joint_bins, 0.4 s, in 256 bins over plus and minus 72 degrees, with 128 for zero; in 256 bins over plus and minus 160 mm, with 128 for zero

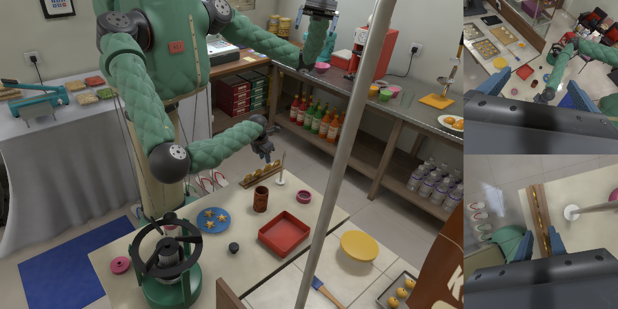R joints 66 21 -105 116 -129 63 23, 502 152 102, 5 31 -95, 99 -17 0, 30. L joints 41 49 -3 133 -80 86 4, 585 252 666, 32 -78 -54, -89 -44 11, 110. Torso joints 859. Camera 1151 -812 956, -53 61 -59, 74 67 2

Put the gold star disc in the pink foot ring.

124 125 127 122 125 125 127 71 128 128 128 128 128 128 128 255 128
